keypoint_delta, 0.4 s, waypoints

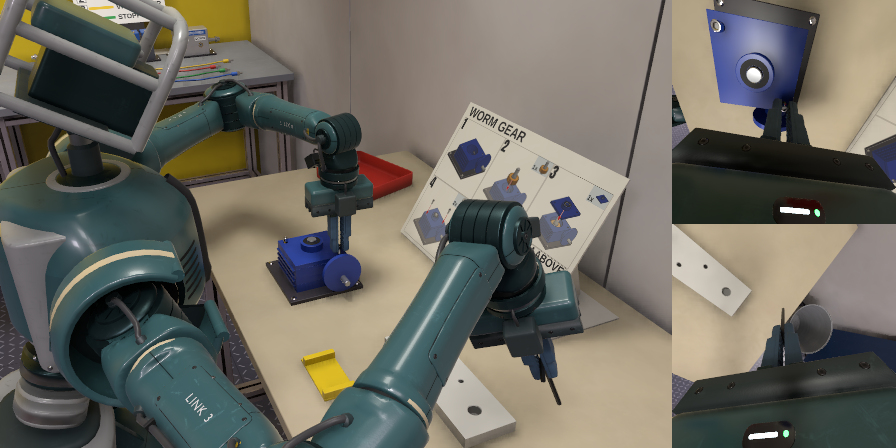R 222 482 573, 40 90 17, 90 -36 -24, 4. L -3 584 1033, 0 100 0, 95 0 32, 8. Base. Camera 666, -1 47 88, 100 2 0

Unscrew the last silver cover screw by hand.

R500500500504499499496502501 L500504500514500505486500495 B500500500
